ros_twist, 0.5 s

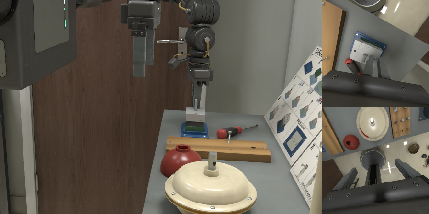R 363 -134 294, 0 0 -100, 0 -100 0, 110. L 463 343 85, 0 0 -100, -24 97 0, 14. Base. Camera 475 -918 444, -9 95 -29, 99 11 4

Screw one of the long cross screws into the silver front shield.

right_twist: {linear: {x: 0.000, y: 0.000, z: 0.000}, angular: {x: 0.00, y: 0.00, z: 0.00}}
right_gripper: {position: 0.110}
left_twist: {linear: {x: -0.001, y: -0.001, z: 0.000}, angular: {x: 0.00, y: 0.00, z: 2.08}}
left_gripper: {position: 0.014}
cmd_vel: {linear: {x: 0.000, y: 0.000}, angular: {z: 0.000}}
